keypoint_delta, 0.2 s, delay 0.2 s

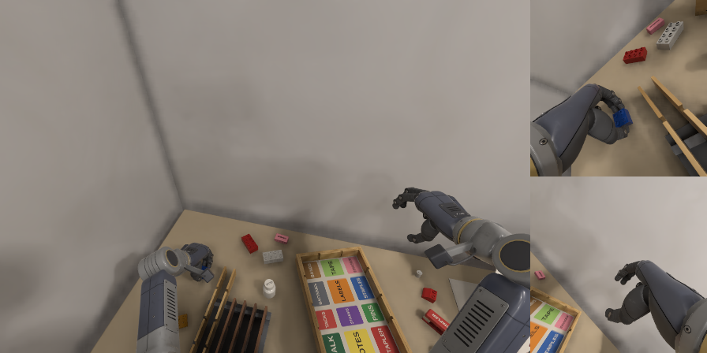R 315 447 371, -6 90 44, -13 -44 89, 59, tips 15 10 124, 24 83 125, 7 84 125, -10 40 66, -21 39 60. L -193 739 415, 0 100 0, -29 0 -96, 31, tips 15 -23 124, 24 -68 125, 7 -70 125, -10 -40 66, -21 -39 60. Base. Camera 760, 0 65 76, 100 0 0

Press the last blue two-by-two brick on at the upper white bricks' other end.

R500500500500498504501502496t500499500i500500500m500501500r500501500l500500500 L500500500505500516495500484t500493499i499505500m500505500r500500499l501500500 B500500500
